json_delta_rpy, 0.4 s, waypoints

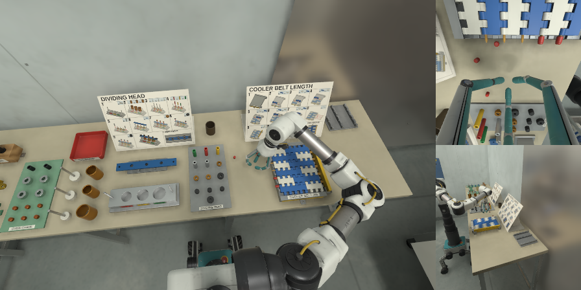R 472 -229 63, 0 19 -98, -87 48 10, 22, tips 0 -17 199, 15 9 199, -15 9 200. Base. Head -6 60. Camera 66 -17 997, 49 -5 -87, -10 -99 0

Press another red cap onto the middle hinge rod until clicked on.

{"arm": {"position": {"x": 67.8, "y": 64.5, "z": -6.5}, "rotation": {"roll": 12.9, "pitch": -0.1, "yaw": -0.3}, "grip": 0.13, "thumb": {"thumb_x": 0.0, "thumb_y": 0.1, "thumb_z": -0.2}, "index": {"index_x": 0.3, "index_y": 0.1, "index_z": 0.1}, "middle": {"middle_x": -0.2, "middle_y": 0.0, "middle_z": -0.1}}}
